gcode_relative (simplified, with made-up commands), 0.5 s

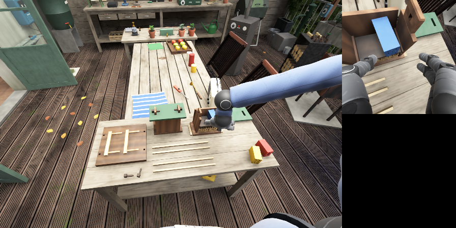R 684 -374 129, 49 -29 -82, -35 -93 11, 107, tips 0 -69 176, 15 61 178, -15 61 178. Base. Camera 137 -15 862, 67 -7 -73, -11 -99 0

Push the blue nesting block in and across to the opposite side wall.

G91 G1 X-0.5 Y-4.2 Z-2.3 A4.5 B-0.4 C8.4 S108.3
M100 (thumb) 0.0 2.8 0.1
M100 (base) 0.1 0.1 0.0
